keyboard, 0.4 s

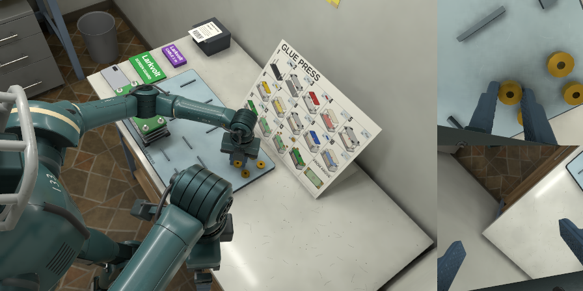R -4 617 195, 0 100 0, -7 0 100, 110. L 102 1016 606, 0 100 -1, 98 0 -19, 27. Base. Camera 1054, 3 84 55, 100 -4 0

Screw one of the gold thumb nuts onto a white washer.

L> a37 r30 w18 q9 x6
